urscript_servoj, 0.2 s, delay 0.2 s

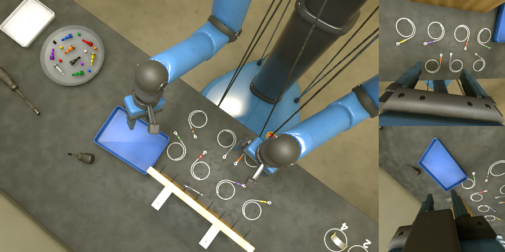R joints 9 -3 130 -1 -105 113, 450 -274 218, 36 -7 -93, -78 52 -34, 45. L joints -27 -8 123 5 -105 -162, 360 49 144, 11 -15 -98, -20 -97 13, 94. Torso joints 785. Camera 525 -46 1132, -15 -11 -98, -55 84 -1
servoj([0.1510, -0.0564, 2.2692, -0.0116, -1.8374, 1.9779]) # right
rq_move(134) # right
servoj([-0.4793, -0.1431, 2.1423, 0.0867, -1.8342, -2.8237]) # left
rq_move(0) # left
set_torso([0.785])

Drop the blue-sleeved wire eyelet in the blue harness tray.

servoj([-0.1696, -0.0899, 2.4244, -0.2251, -1.8492, 1.5188]) # right
servoj([-0.4793, -0.2017, 2.1927, 0.0873, -1.8304, -2.8242]) # left
